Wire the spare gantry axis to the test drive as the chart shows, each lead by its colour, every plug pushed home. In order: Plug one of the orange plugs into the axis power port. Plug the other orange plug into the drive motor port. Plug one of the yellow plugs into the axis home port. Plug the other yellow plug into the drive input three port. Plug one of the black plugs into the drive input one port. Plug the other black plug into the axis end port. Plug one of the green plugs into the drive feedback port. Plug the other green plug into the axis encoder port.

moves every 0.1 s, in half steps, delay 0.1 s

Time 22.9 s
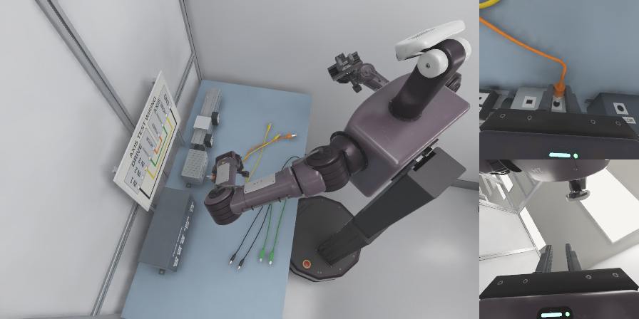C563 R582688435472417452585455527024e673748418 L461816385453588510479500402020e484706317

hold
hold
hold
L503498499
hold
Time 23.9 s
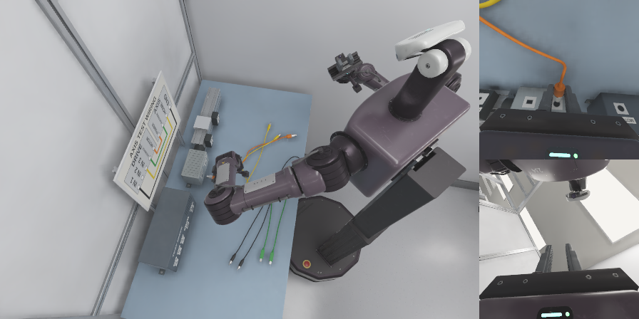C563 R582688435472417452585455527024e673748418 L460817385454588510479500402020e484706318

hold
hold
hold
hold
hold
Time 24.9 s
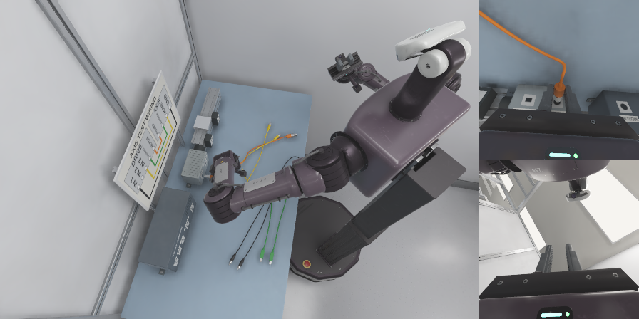C563 R582688435472417452585455527024e673749418 L456817387454588510479500402020e483705319

L489498500
L491498501
L493498502
L489498502
L484498503
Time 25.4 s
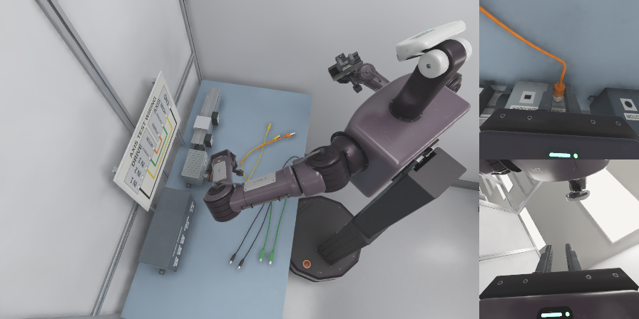C563 R582688434472417452585456527024e673749418 L454817387454588510478500402020e483705320

L484498503
L489498502
L489496502502498501500
hold
hold
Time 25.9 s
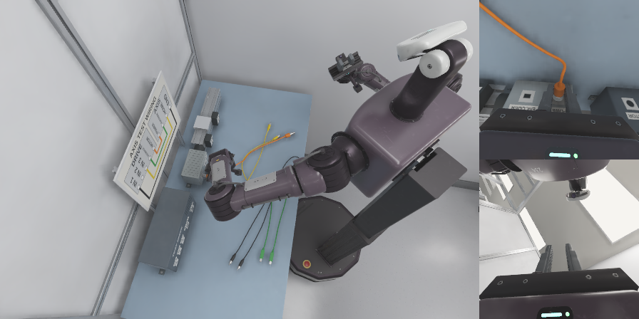C563 R582688435472417452585456527024e673749418 L453817387455589510479500402020e483705320

hold
hold
hold
hold
L485496501
L480494501
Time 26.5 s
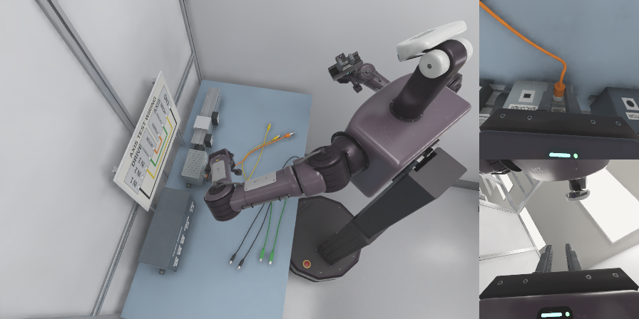C563 R582688435472417452586456527024e673749418 L453817387455589510479500402020e483705320

L476494502
L473494503501498503500
L475494504
L484496503
L494498500
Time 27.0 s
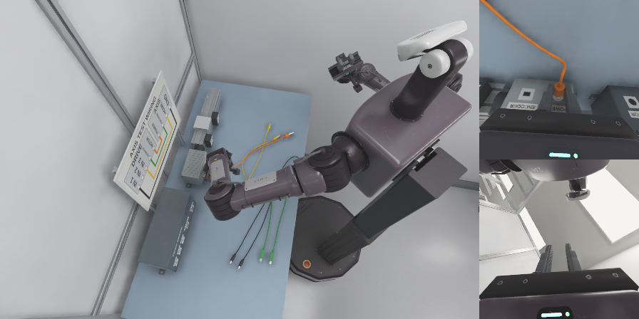C563 R582688435472417452586456527024e673749418 L452816388457590510479500402020e483705321

L503500497
L506500496
hold
hold
hold
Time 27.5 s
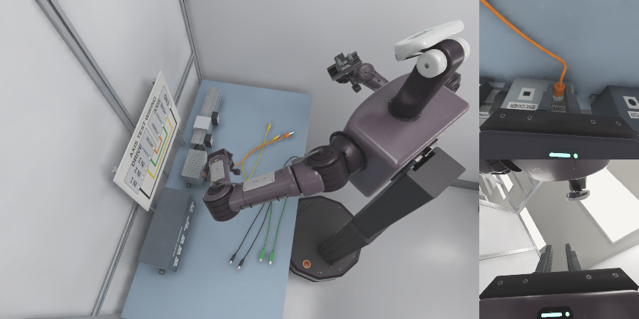C563 R581688435472417452585455527024e673749418 L452816388454588510479500402020e483705320

L505500498500500500514
hold
hold
hold
hold
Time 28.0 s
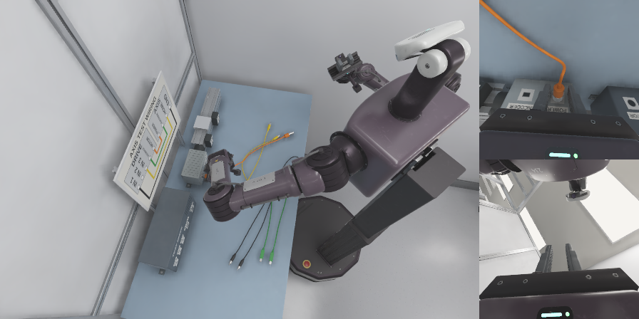C563 R582688435472417452585455527024e673749418 L452817387454588510479500402034e483705320

hold
L503494499
L512476496
L525456496500502500500
L542444503500510500497
L553442511499520502500
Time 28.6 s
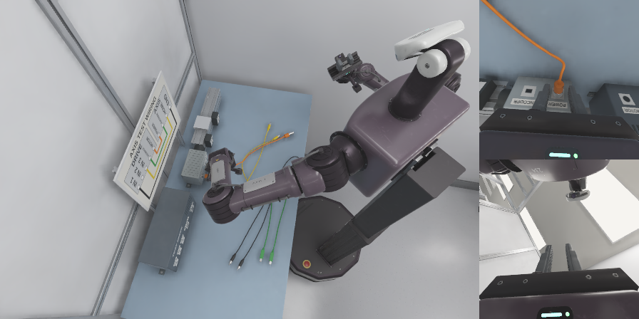C563 R582688435472417452585455527024e673749418 L456810387455589511477501403034e483702315

L554464522499528502500
L550488532500534500500
L547502535500538500500e497496507
L547502535500538500500
L548500533502538501500
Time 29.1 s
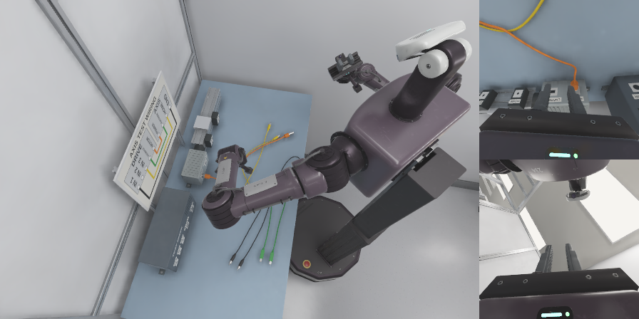C563 R582688435472417452585455527024e673748418 L469805394459588524449500414031e483700314

L548500531502538501500
R505498498 L548500531500538500500
L549500533500536500500
L549500533502536501500
L550500532502538501500
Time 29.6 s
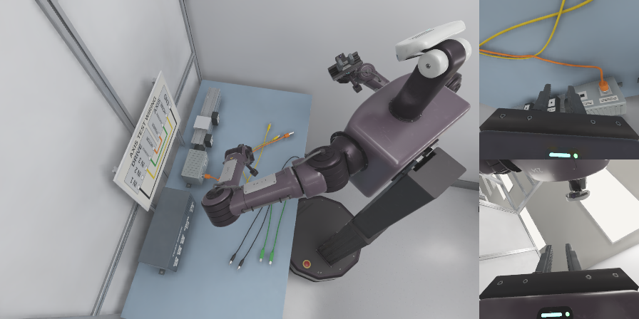C563 R582688435472417452585455527024e673748418 L482805404470588537423500437031e482701316

L550500532500538500500
L548500531500536500500e495502524
L548500531502536501500e495502524
L548500531502538501500e495502524
L549500529500538500500
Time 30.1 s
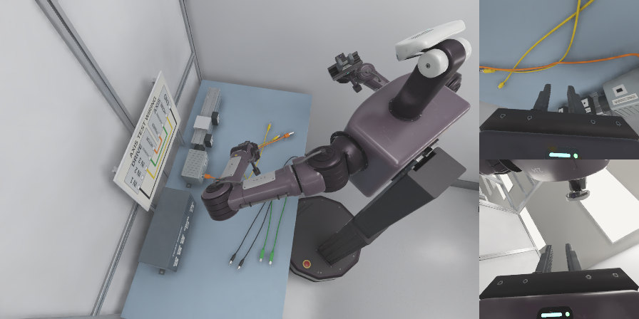C563 R582688435472417452585455527024e673749418 L495805412484588546405500468031e482702321

L548498531500536500500
L551500530500536500500
L549500529502538501500
L549502529501538498500
L549500529501538498500
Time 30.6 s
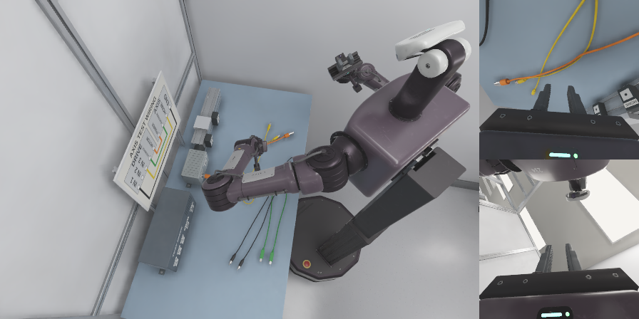C563 R582688435472417452585455527024e673749418 L508806421502587549400500504031e481704329

L549500529502536501500
L550500527500536500500e500502545
L550500525500538500500e501498549
L548500526502538501500
L548502526500536500500
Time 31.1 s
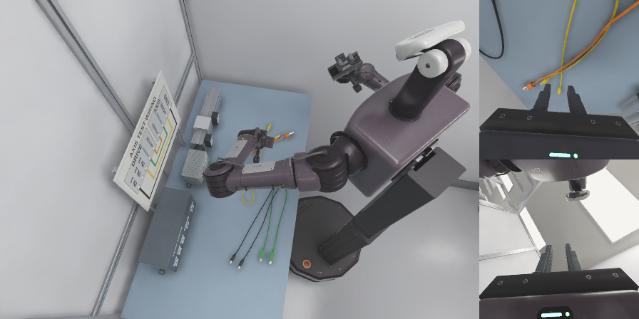C563 R582688435472417452585455527024e673749418 L522806429519587545408500539031e482705340

L550498527500536500500
L548498526500538500500
L548500525500538500500
L548500525501536498500
L548500525501536498500
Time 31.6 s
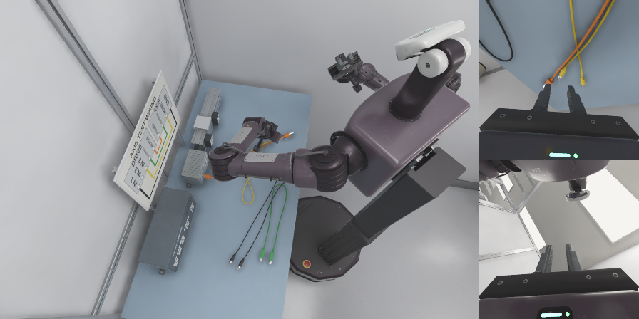C563 R582688435472417452585456527024e673749418 L535807436534587536427500569031e485706355

L546500526500536500500e523496564
L547502524502536501500e526494567
L545512523502536501500
L540524519500532500500
L524532511500520500500
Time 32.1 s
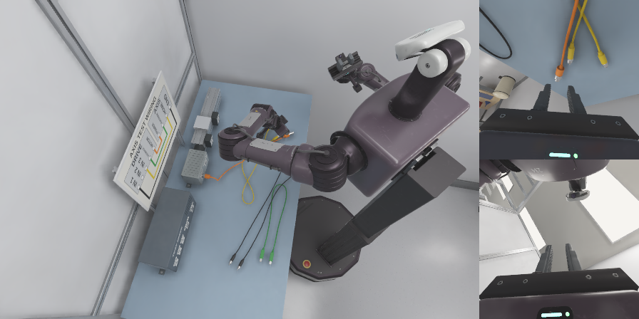C563 R582688435472417452585456527024e673749417 L547809444545587523455500589031e493706371

L509534504500508500500
L503522499
L500506496
hold
hold
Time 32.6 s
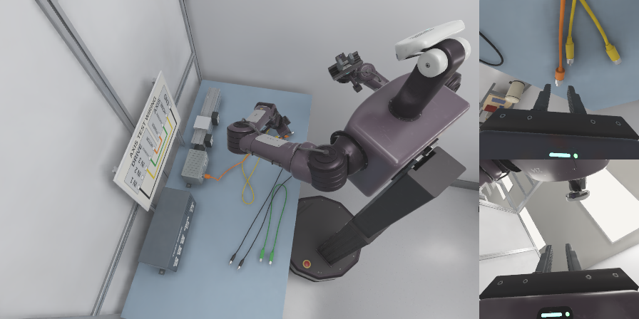C563 R582688435472417452585456527024e673749417 L549815445546587520461500592031e496709374

L503520499
L503542499
L501546498
L500538500
L499522497
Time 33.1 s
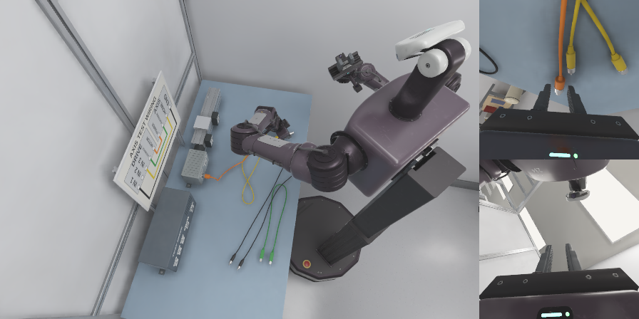C563 R582688435472417452585456527024e673749417 L550823445546586520460500592031e500715376

hold
hold
L501498496500500500469
hold
hold
hold
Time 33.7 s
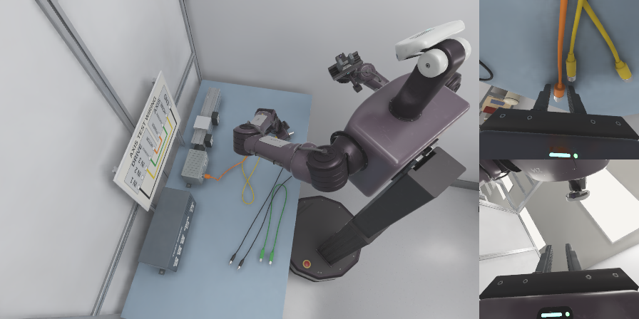C563 R582688435472417452585456527024e673749417 L550825445546587520461500592031e501715376

hold
hold
hold
hold
L499476497
L499450497
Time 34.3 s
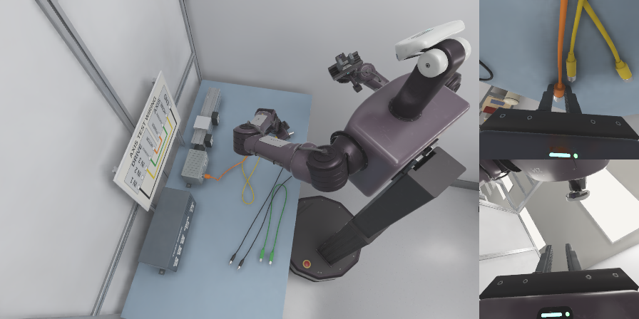C563 R582688435472417452585456527024e673749417 L550823445546586520460500592020e500714375

L494428493502496501500e467458485
L490418488500490500500
L476436472500480500500
L464460459500472500500
L456482452500466500500
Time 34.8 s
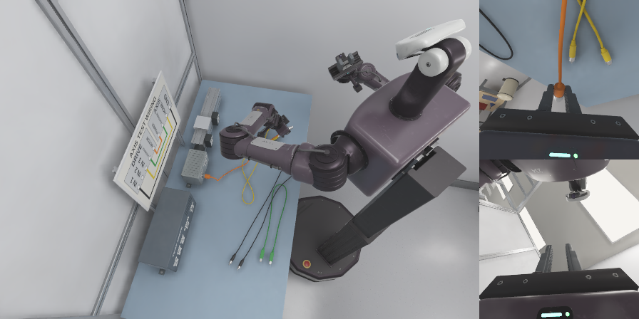C563 R582688435472417452585456527024e673748418 L545806440542587526448500585020e488705364

L454496451500464500500
L454502451500462500500
L456500452500462500500e481496431
L457502450500464500500e484490434
L454502451500464500500
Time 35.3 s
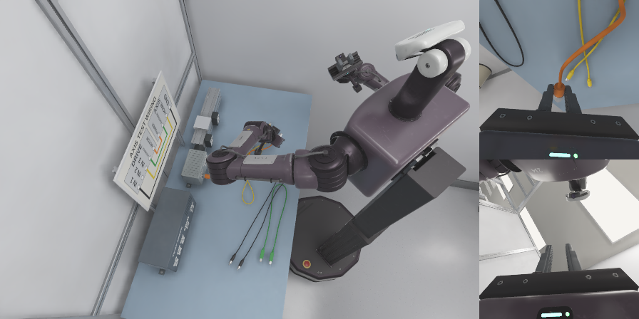C563 R582688435472417452585455527024e673749418 L532806427530587539421500562020e482704343

L454500451500464500500
L454500451500464500500
L455502449500464500500
L455502449500464500500
L454500451500464500500
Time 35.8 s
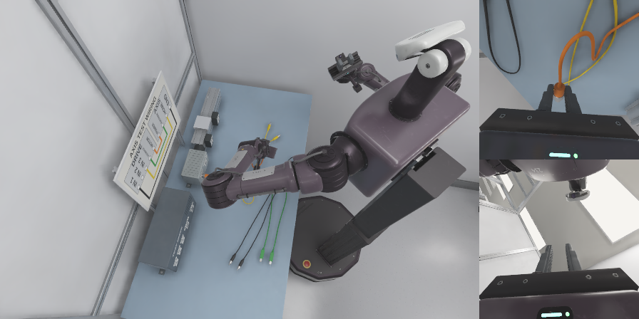C563 R582688435472417452585455527024e673749418 L519807413515587547405500531020e481702324

L456500452500462500500
L455502449500462500500
L456502447500464500500
L455500449500464500500e508482462
L455500449500464500500
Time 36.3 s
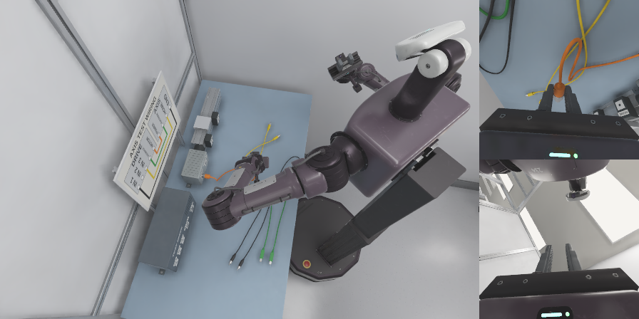C563 R582688435472417452585455527024e673748418 L506807399498587549400500496020e483698310

L455500449500464500500
L456502447498464499500
L456500447498464499500
L456500447499464502500
L456500447499462502500
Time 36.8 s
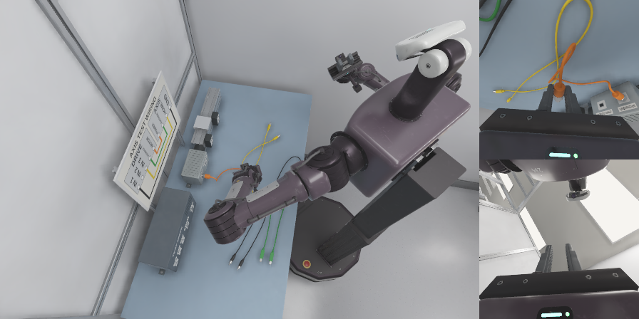C563 R582688435472417452585455527024e673748418 L493808385482588545408500462020e487694301

L456502447500462500500
L456500447500464500500
L456500447500464500500
L456500447500464500500
L458500446500464500500
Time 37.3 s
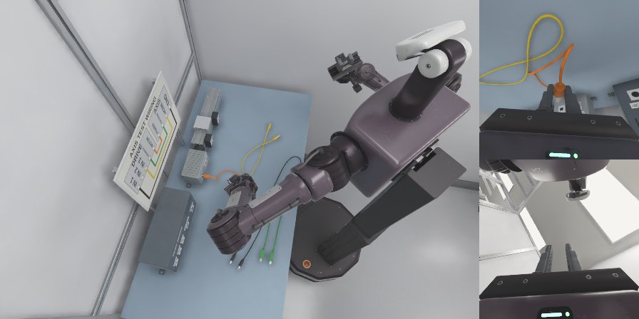C563 R582688435472417452585455527024e673748418 L480808371468588536427501432020e489690294

L458500446498462499500
L456500445497462501500
L458500446499464502500
L458500446500464500500
L456500445500464500500
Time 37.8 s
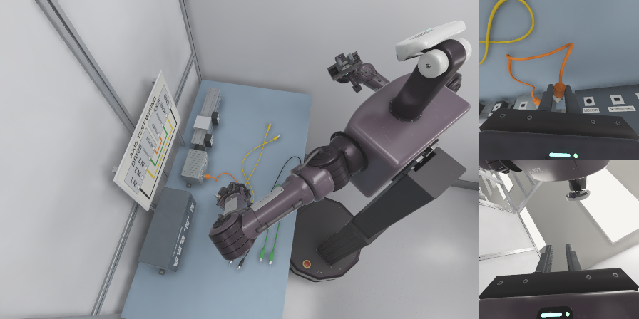C563 R582688435472417452585455527024e673748418 L467809356458588522455501411020e491687291

L456504445500464500500
L452516458500470500500
L448528474498478499500
L456532488498488499500
L470526500500496500500
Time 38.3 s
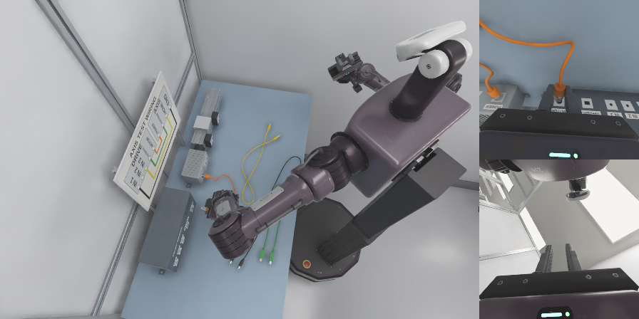C563 R582688435472417452585455527024e673748418 L453815346454588511478500402020e490690294

L486514503
hold
hold
hold
hold
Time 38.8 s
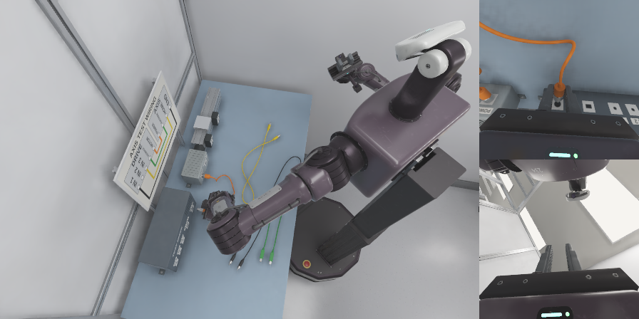C563 R582688435472417452585455527024e673748418 L451817347454588511478501402020e489691295

hold
hold
L504498501
hold
hold
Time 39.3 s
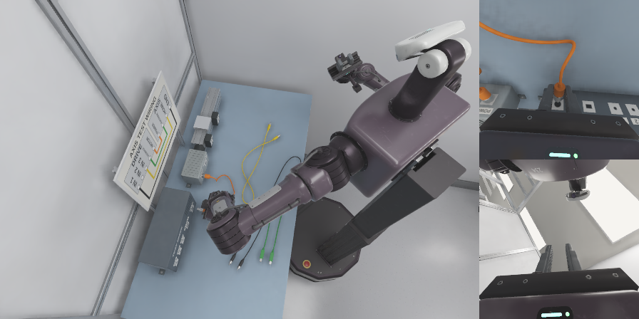C563 R582688435472417452585455527024e673748418 L451817347454588511478500402020e489691295

hold
hold
L490498503500498500500
L479496505
L479496505
L486498503
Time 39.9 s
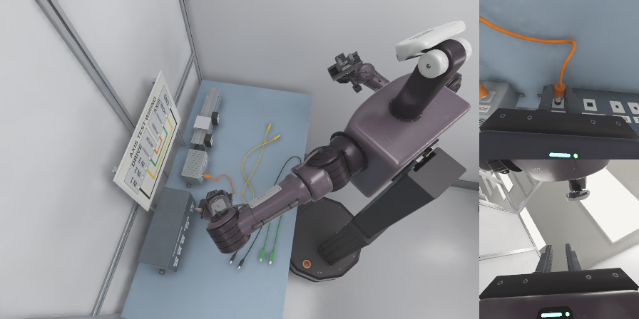C563 R582688435472417452585455527024e673748418 L448817348454588510479500402020e488692296

L491498501
L493496502
L493496502
L490498503e494500511
L488498504
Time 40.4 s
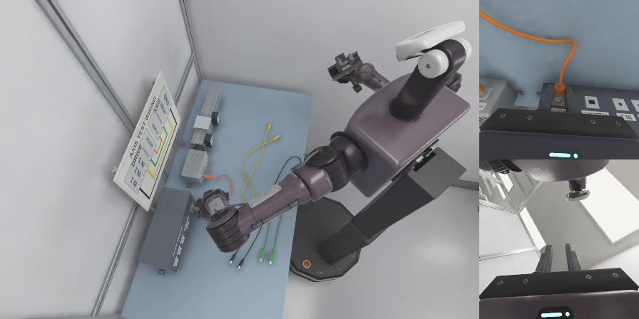C563 R582688434472417452585455527024e673748418 L446817348455589510479500402020e488692297

L481496506501498503500
hold
hold
hold
hold
L488494504
